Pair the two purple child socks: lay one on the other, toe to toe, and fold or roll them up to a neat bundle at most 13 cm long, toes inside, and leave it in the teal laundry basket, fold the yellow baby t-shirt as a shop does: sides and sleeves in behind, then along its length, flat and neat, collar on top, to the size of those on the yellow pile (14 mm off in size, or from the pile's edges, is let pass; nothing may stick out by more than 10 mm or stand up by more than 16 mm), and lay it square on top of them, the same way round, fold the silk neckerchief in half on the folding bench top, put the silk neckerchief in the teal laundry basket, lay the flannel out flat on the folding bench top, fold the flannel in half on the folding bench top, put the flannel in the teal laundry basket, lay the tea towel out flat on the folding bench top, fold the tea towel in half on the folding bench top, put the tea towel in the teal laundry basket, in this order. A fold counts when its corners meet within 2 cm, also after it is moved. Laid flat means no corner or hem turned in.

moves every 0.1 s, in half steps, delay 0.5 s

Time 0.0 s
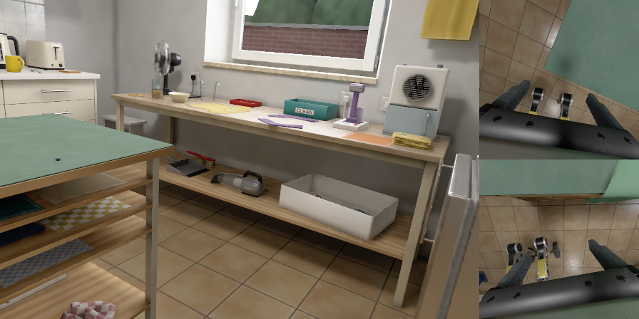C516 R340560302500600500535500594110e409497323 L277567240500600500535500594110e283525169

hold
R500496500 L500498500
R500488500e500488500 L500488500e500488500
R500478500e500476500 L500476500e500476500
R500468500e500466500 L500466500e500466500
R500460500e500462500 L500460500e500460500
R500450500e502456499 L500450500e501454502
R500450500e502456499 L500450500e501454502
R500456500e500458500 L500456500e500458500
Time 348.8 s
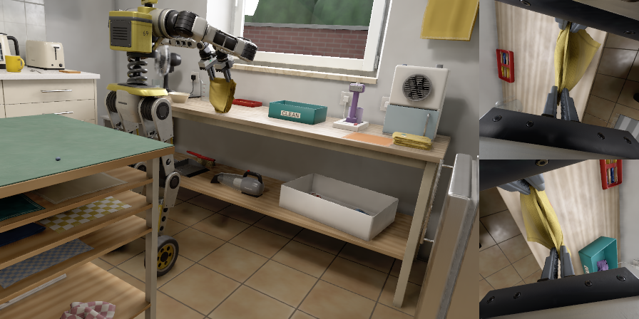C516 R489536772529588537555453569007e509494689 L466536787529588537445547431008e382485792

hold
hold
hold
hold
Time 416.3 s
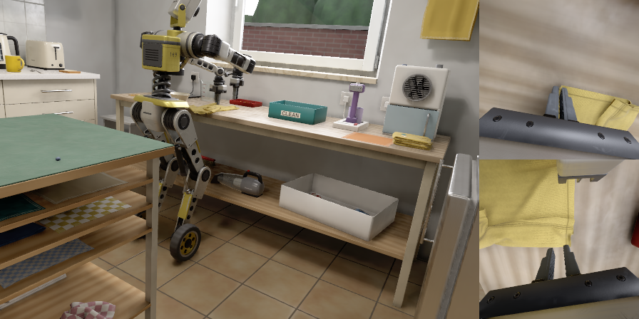C516 R497566830498600502532498595026e514512759 L470583859500600500585500447004e406505836

R454488461503462500500
R454490461503462500500
R455492462501464502500
R456494467501462502500
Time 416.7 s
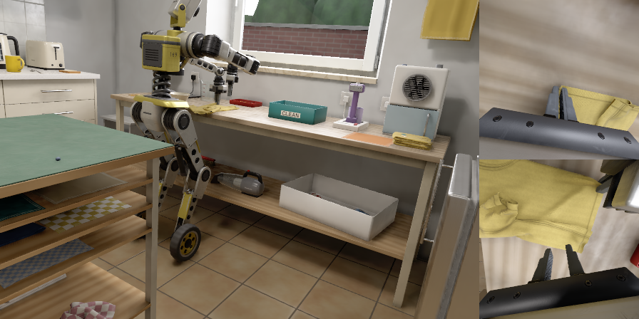C516 R488562822496600503508498600029e518512754 L470583859500600500585500447004e406505836

R459496470503462500500e502498499
R462498474503462500500e501492502
R466500479503462500500e500494503
R468502480503462500500e495502504
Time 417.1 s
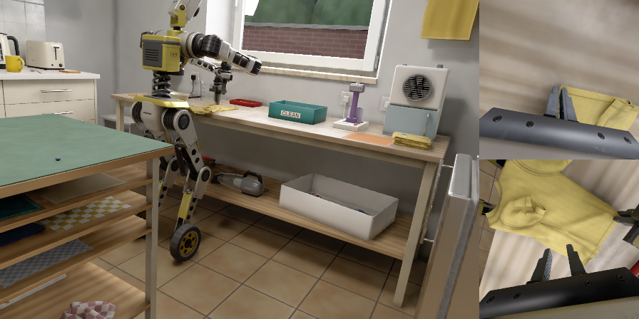C516 R478559814495600504480495598029e520513752 L470583859500600500585500447004e406505836

R469502482502464499500
R470502483502464499500
R471504485503462500500
R473504484503462500500
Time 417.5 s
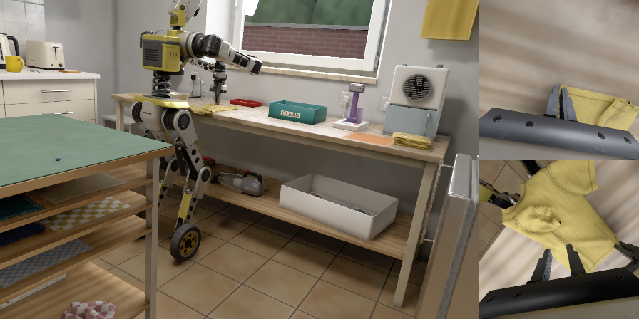C516 R469559807494600504450493586029e520512752 L470583859500600500585500447004e406505836

R474504485503464500500
R478502490503472500500
R485502495502480499500
R492500496500490500500
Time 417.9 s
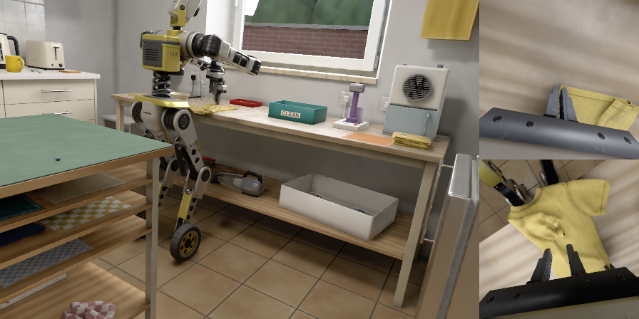C516 R463559804493600504430492571029e519513753 L470583859500600500585500447004e406505836

R499500498500496500500
hold
hold
R522514505499500498500
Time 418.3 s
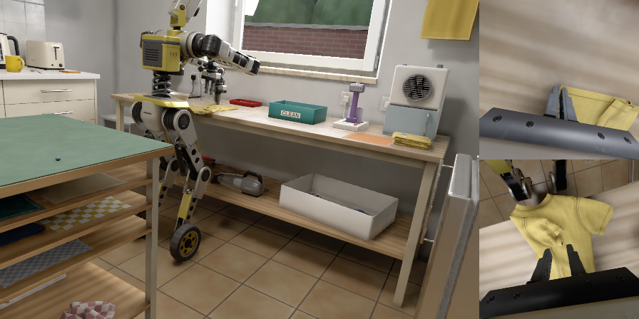C516 R458560802493600505417491554029e518513754 L470583859500600500585500447004e406505836

R546530508496500495500
R562542511496502493500
R564548511495502491500
R555550509496500493500
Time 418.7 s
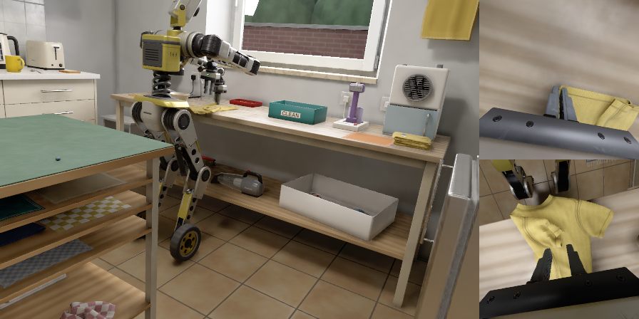C516 R458560802493600505415491553029e518513754 L470583859500600500585500447004e406505836

R543550508498500494500
R524548503
R508546501499500498500
R500538500
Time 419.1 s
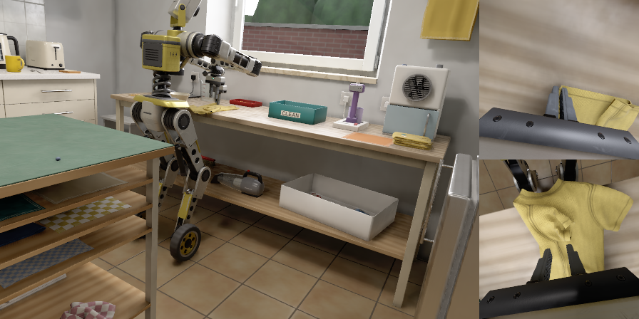C516 R470568804497600501416497553029e521515750 L470583859500600500585500447004e406505836

R498530501
R498518501500500500497
R500504500
R499492498
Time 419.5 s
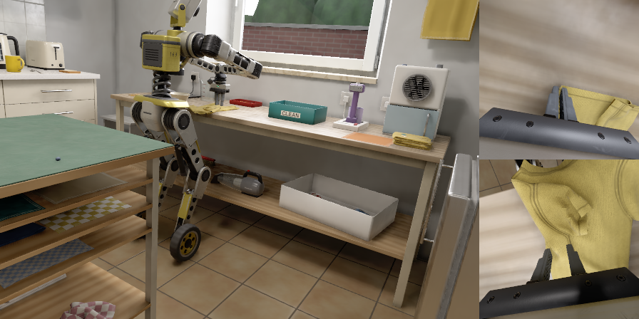C516 R476579805500600500415500553029e521518748 L470583859500600500585500447004e406505836

R500480500
R500470500
R494464500
R471474493500500500503
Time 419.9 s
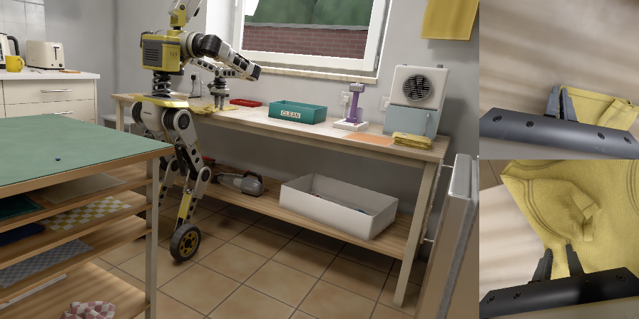C516 R476583805500600500415500553026e520520748 L470583859500600500585500447004e406505836

R446486488
R443498488
R455508491
R475526495
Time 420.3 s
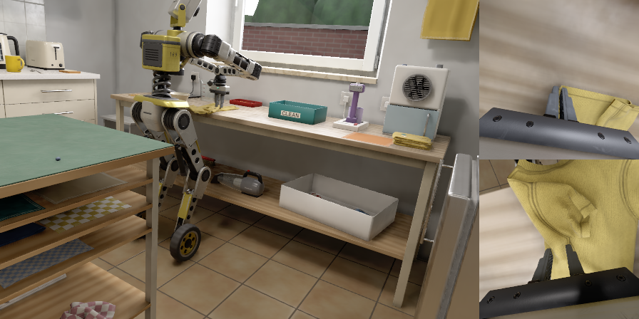C516 R475577804500600500415500553026e521518749 L470583859500600500585500447004e406505836

R490540498
R500534500
R501520502
R500506500500500500497
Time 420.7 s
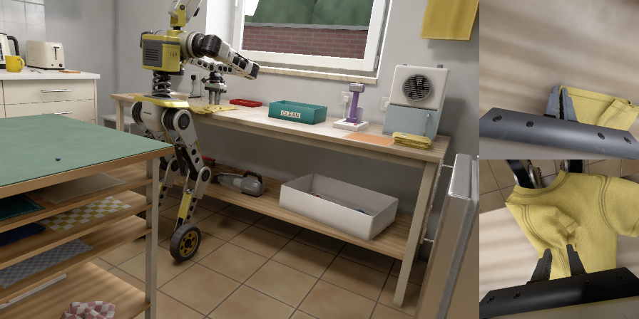C516 R464577802500600500415500553029e517519753 L470583859500600500585500447004e406505836

R500494500
R500478500
R499466498
R494468492
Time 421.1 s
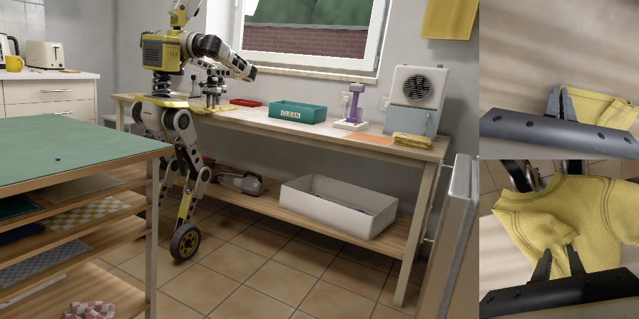C516 R464583802500600500415500553029e515522752 L470583859500600500585500447004e406505836

R489476483
R477488470500500500503
R472500464
R481520474e497510497
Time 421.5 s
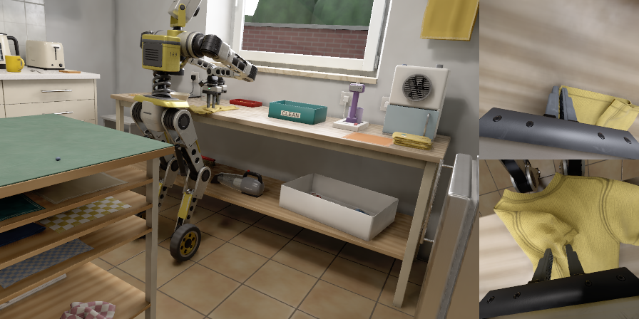C516 R463578802500600500416500553026e516521753 L470583859500600500585500447004e406505836

R492536491e497510497
R499536498
R500526500
R500512500500500500497
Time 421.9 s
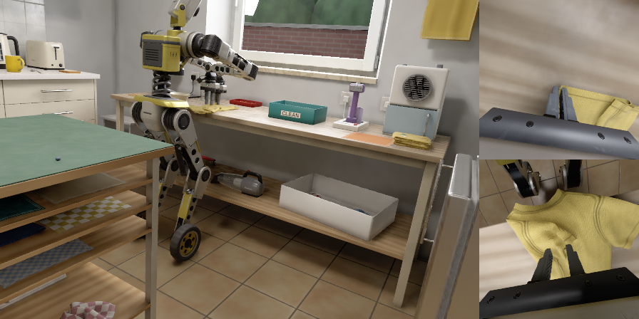C516 R459576796500600500416500553029e516521752 L470583859500600500585500447004e406505836

R500500500
R500486500
R500474500
R498466501
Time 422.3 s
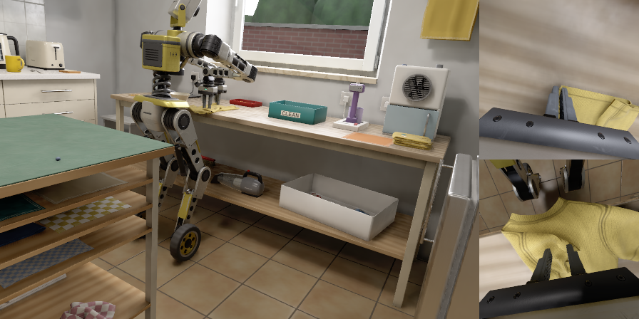C516 R458583795500600500416500554029e515523752 L470583859500600500585500447004e406505836

R498464501501500502500
R490464506503500503503
R481464511504500505500
R466464518505498509500
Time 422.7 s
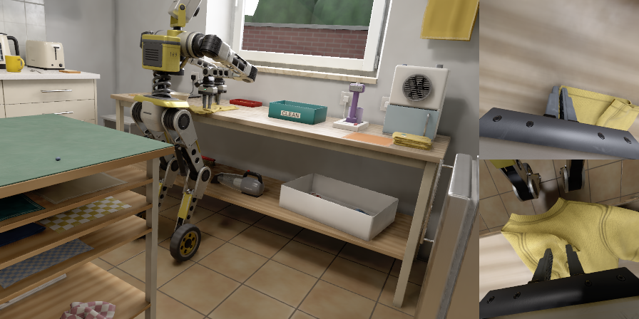C516 R458580795500600500416500554026e516522752 L470583859500600500585500447004e406505836

R457466523506498510500
R452470527508500512500
R449474530508500512500
R449480530508500512500
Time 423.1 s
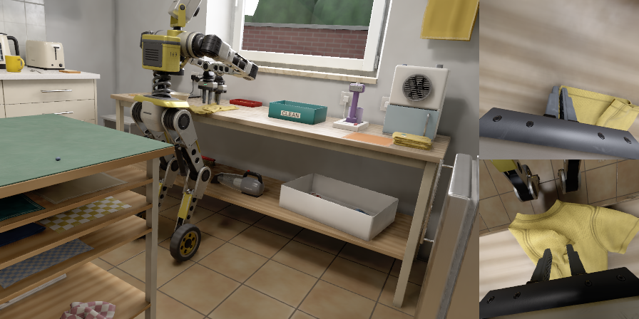C516 R456572797498600502416498554029e516519754 L470583859500600500585500447004e406505836

R451488529506500510500
R454496529505500509500
R452502530504500507500
R454504529505500506500
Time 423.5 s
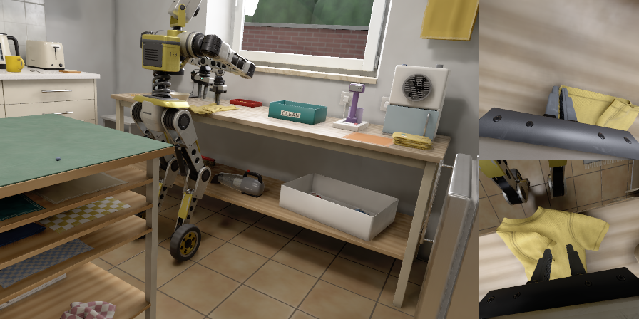C516 R446565802490599507416488553029e511518758 L470583859500600500585500447004e406505836

R455506528505500506500
R466504521
R476502515503500503500
R488502508
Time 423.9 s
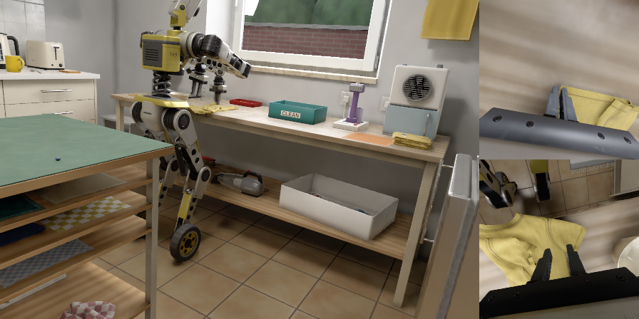C516 R434564809483598510417480552029e504519763 L470583859500600500585500447004e406505836

hold
R500500500
hold
hold
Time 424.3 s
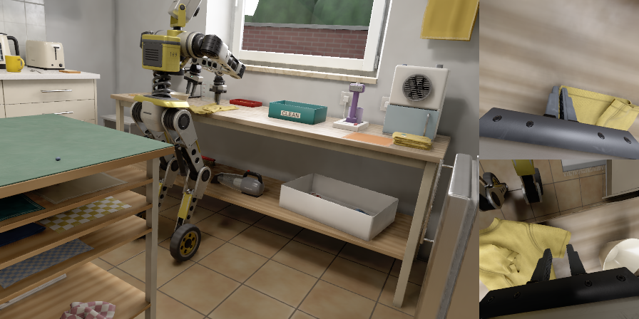C516 R428565814480597513418476551029e498520766 L470583859500600500585500447004e406505836

hold
R495510507498500494500
R488520513495502488500
R480528520494502484500
R478532521494500484503
R482534516494500484500
R486534512494500487500
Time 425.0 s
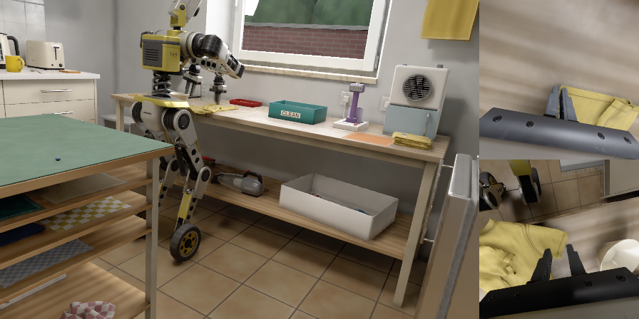C516 R427565814480597513418476551029e497520767 L470583859500600500585500447004e406505836

R491536508497500490500
R494536505498500494500
R496536501497500497500
R497534500497500497500
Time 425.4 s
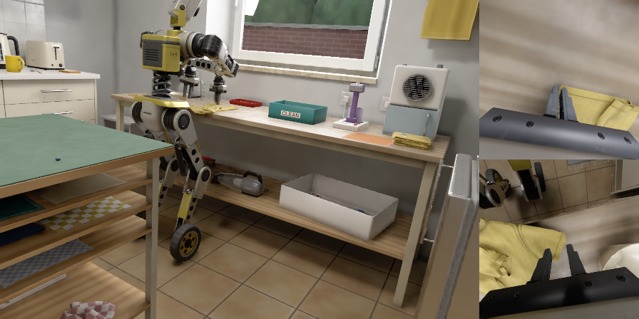C516 R423572818491599508416488553032e485519771 L470583859500600500585500447004e406505836

R498528501
R498520501
hold
hold
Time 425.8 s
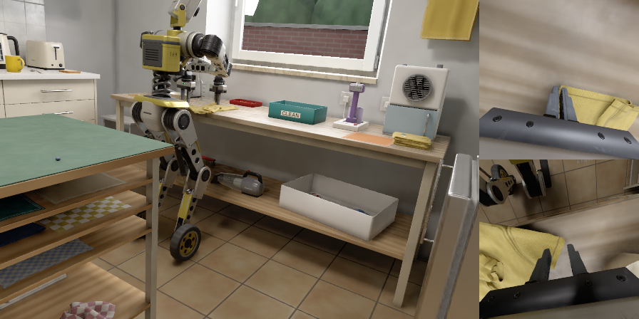C516 R421579819498600505415496553032e479521772 L470583859500600500585500447004e406505836

R500508500500500500497
R500508500500500500508
hold
hold
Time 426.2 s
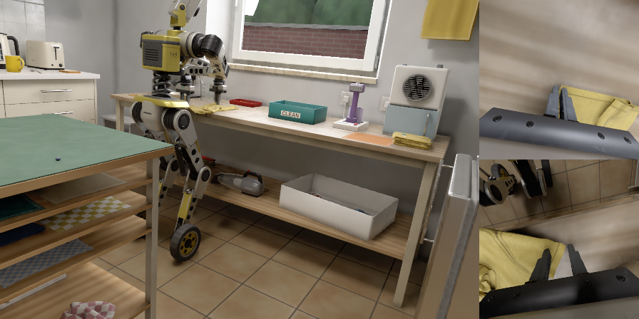C516 R421584819499600504415497553033e477522772 L470583859500600500585500447004e406505836

hold
hold
R500506500501500502494
hold
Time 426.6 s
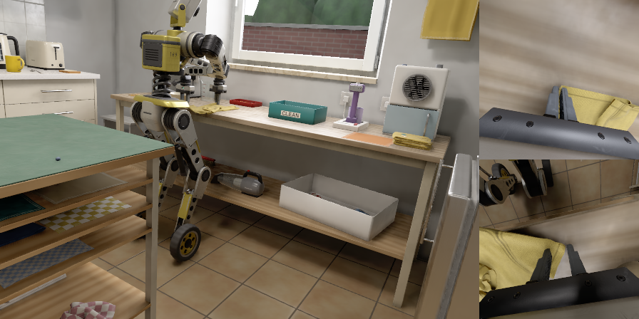C516 R421584819500600504415498553031e477522772 L470583859500600500585500447004e406505836

hold
hold
R500506500500500500494
hold
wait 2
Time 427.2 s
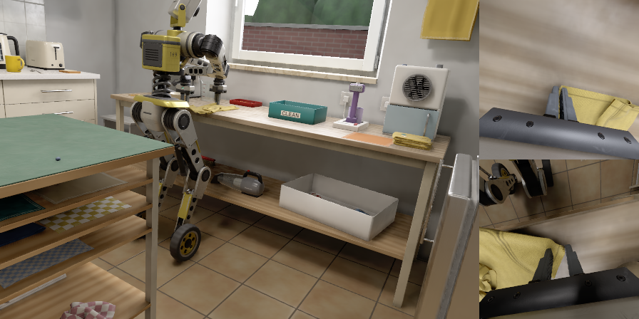C516 R421584819500600504415498553025e477522772 L470583859500600500585500447004e406505836

R500506500501500502495
hold
hold
L500500500500500500495
R500506500501502502495
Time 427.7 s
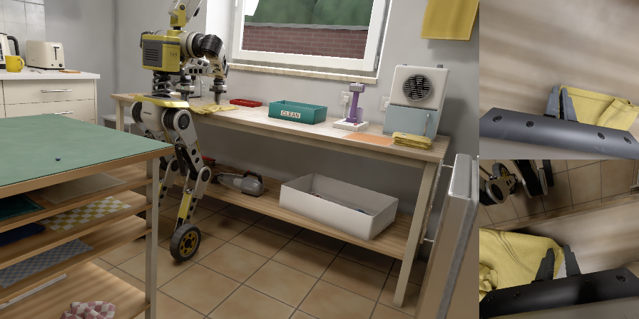C516 R421584819500600504415498553019e477522772 L470583859500600500585500447004e406505836

hold
hold
R500506500498500501500
R500506500498500501497
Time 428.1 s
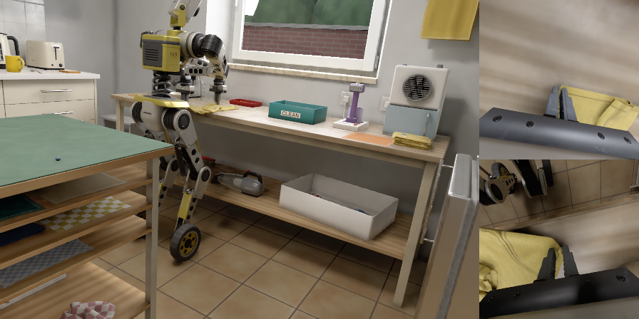C516 R421584819500600504415498553015e477522772 L470583859500600500585500447003e406505836

hold
hold
hold
hold
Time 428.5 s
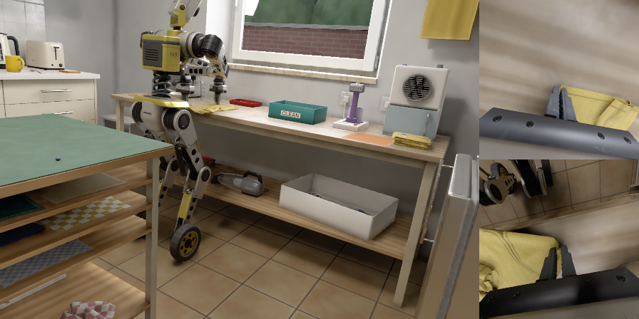C516 R421584819500600505415497553010e477522772 L470583859500600500585500447003e406505836

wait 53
R502492499501500502500 L501498502
R506476498501500504500 L501494502
R513458494500500506495 L502488499
R517448489498500507500 L503486497
R518450487500500506500 L505486496
R522454486 L506486498
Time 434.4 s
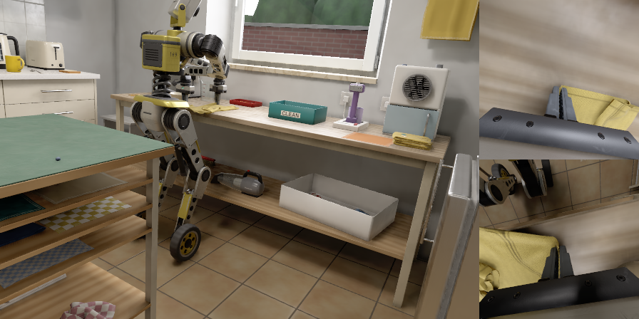C516 R421583819499600504415497553005e478522772 L470583859500600500585500447003e406505836

R529456481500500503500 L507486496
R537460476498500501500 L510486494
R548464470 L513486491
R555466466 L515486490
